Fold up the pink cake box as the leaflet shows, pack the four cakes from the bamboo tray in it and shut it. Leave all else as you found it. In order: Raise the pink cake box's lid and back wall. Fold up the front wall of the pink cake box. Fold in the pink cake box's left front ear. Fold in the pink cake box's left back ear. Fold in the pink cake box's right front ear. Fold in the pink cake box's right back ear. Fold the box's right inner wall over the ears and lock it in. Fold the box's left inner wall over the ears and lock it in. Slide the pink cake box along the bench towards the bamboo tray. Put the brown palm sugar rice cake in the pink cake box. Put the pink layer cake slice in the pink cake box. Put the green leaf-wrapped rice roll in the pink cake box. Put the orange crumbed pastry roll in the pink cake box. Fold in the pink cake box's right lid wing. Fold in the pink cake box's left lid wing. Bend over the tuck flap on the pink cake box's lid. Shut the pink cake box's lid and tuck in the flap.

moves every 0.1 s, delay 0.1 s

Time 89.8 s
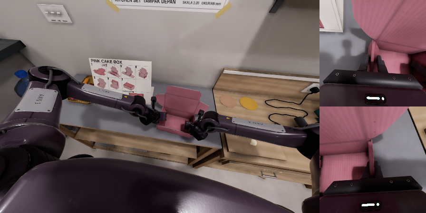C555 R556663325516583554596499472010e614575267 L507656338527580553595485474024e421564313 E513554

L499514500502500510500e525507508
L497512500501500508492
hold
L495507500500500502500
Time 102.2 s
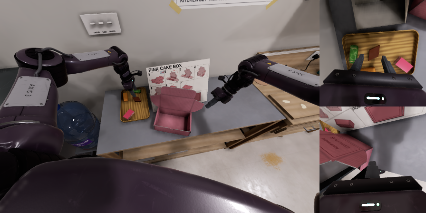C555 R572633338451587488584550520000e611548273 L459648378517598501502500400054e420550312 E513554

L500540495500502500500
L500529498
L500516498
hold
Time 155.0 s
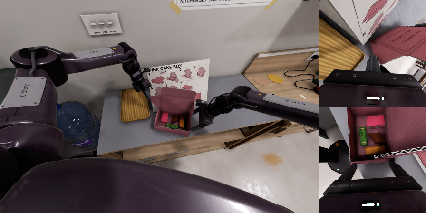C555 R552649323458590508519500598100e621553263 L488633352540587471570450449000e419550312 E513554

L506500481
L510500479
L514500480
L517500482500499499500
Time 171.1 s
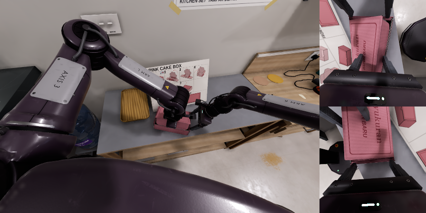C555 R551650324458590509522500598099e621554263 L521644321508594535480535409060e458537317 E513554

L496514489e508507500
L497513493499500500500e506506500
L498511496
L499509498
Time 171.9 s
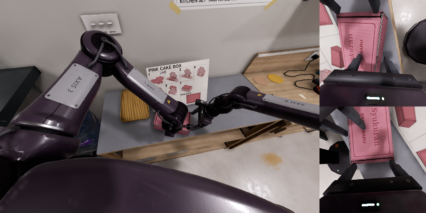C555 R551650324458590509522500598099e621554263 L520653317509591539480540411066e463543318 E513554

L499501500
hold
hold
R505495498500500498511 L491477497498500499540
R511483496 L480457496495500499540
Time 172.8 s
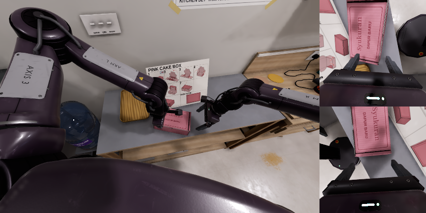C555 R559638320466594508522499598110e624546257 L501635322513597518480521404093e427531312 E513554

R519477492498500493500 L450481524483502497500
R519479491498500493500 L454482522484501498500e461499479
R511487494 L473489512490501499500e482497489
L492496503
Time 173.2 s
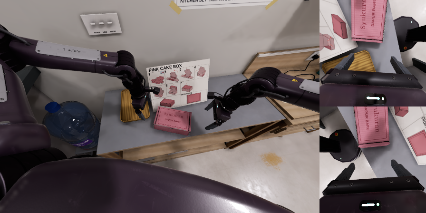C555 R567629317475597506522500598110e625541254 L483628331518598496478500403110e409531303 E513554

R501500499
L500500499500499500500
hold
hold
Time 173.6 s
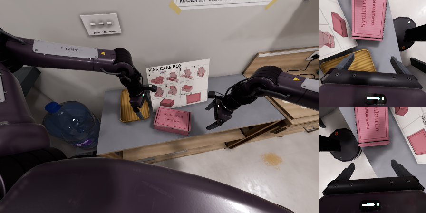C555 R567630317475597506522500598110e625541254 L483628331517598496478499402110e408531303 E513554

hold
hold
L501500499
hold
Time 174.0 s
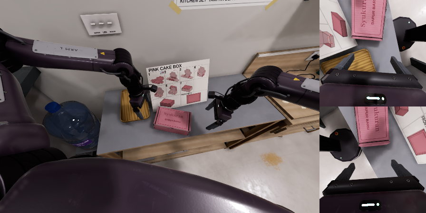C555 R567629317475597506522500598110e625541254 L483628331517598496478500402110e409531303 E513554

L501499499
hold
hold
hold
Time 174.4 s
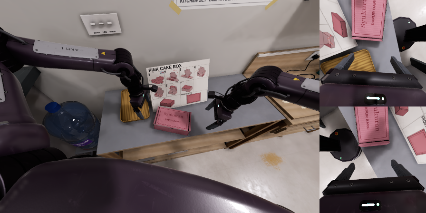C555 R567630317475597506522500598110e625541254 L483628331517598496478500402110e409531303 E513554

hold
hold
hold
hold
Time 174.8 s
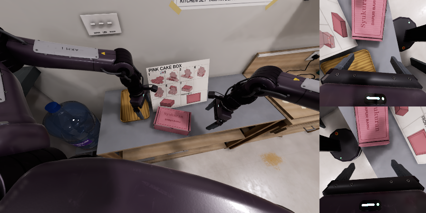C555 R567630317475597506522500598110e625541254 L483628331517598496478500402110e409531303 E513554

hold
hold
hold
hold
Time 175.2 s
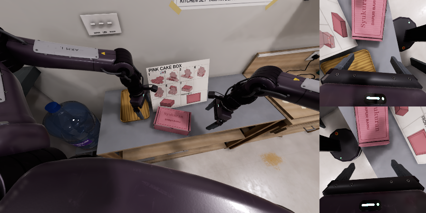C555 R567630317475597506522500598110e625541254 L483628331517598496478500402110e409531303 E513554

done
